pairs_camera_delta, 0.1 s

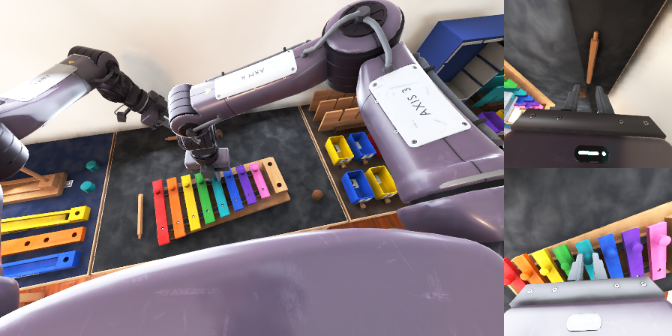R -117 27 617, 0 49 87, 100 -5 3, 17. L -259 -152 698, 53 33 78, -19 -85 48, 30. Base. Camera 1369, 0 -49 -87

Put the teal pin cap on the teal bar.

R: position x=+0 y=+1 z=+2 rotation rx=-0.2 ry=+0.0 rz=+0.0 grip=+13 | L: position x=-1 y=-1 z=+2 rotation rx=-0.1 ry=+0.0 rz=+0.0
